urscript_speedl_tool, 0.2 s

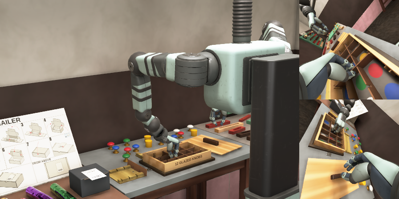R 316 542 1820, 1 100 -2, -100 1 7, 13, tips 13 26 104, 20 52 105, 5 52 105, -8 34 55. L 88 643 1654, 4 100 3, -78 5 -63, 0, tips 13 -32 105, 21 -42 105, 2 -43 105, -8 -36 47. Base. Camera 1451, -1 22 97, 100 3 0

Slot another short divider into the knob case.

speedl(in_tool([0.000, 0.000, 0.000, 0.00, 0.00, 0.00]), a=5) # right
rq_move(214) # right
set_thumb([0.000, 0.000, 0.000]) # right
set_index([0.000, 0.000, 0.000]) # right
set_middle([0.000, 0.000, 0.000]) # right
set_ring([0.000, 0.000, 0.000]) # right
speedl(in_tool([0.000, 0.000, 0.000, 0.00, 0.00, 0.00]), a=5) # left
rq_move(255) # left
set_thumb([-0.001, 0.036, 0.010]) # left
set_index([0.004, -0.020, 0.005]) # left
set_middle([-0.006, -0.020, 0.005]) # left
set_ring([0.000, 0.000, 0.006]) # left
set_base([0.000, 0.000, 0.00])
